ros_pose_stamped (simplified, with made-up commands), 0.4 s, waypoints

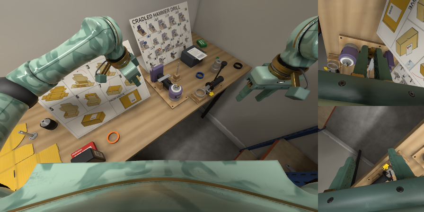R 346 -325 219, 0 0 -100, 0 100 0, 61. L 446 89 197, 16 -22 -96, 81 59 0, 12. Base. Camera 115 -1 555, 51 -1 -86, -1 -100 0
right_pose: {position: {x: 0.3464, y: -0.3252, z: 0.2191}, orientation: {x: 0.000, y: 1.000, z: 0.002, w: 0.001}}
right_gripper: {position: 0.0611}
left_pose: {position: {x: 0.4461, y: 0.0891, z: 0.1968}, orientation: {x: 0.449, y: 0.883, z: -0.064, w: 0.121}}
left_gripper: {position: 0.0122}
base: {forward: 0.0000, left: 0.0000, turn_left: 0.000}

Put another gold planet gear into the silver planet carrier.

right_pose: {position: {x: 0.3463, y: -0.3252, z: 0.2193}, orientation: {x: 0.000, y: 1.000, z: 0.003, w: 0.001}}
left_pose: {position: {x: 0.4814, y: -0.0472, z: 0.1631}, orientation: {x: 0.448, y: 0.883, z: -0.066, w: 0.124}}
left_gripper: {position: 0.0000}
base: {forward: 0.0002, left: -0.0001, turn_left: 0.000}
